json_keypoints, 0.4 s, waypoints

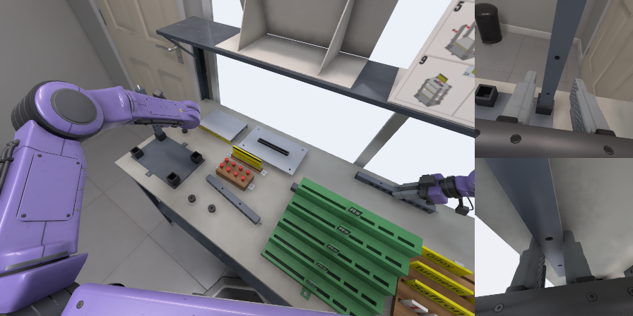R 518 -556 24, 28 49 -83, -87 49 0, 25. L 688 380 174, 46 79 -41, 87 -50 0, 43. Base. Head 6 52. Camera 126 7 649, 62 6 -78, 10 -99 0
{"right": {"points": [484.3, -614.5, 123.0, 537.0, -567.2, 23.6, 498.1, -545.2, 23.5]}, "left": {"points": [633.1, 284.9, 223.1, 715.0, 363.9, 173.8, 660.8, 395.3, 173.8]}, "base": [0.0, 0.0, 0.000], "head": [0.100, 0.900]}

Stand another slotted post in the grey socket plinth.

{"right": {"points": [483.6, -614.4, 157.0, 525.9, -561.0, 57.6, 508.5, -551.1, 57.6]}, "left": {"points": [632.8, 285.1, 223.3, 714.7, 364.2, 174.1, 660.5, 395.5, 174.0]}}
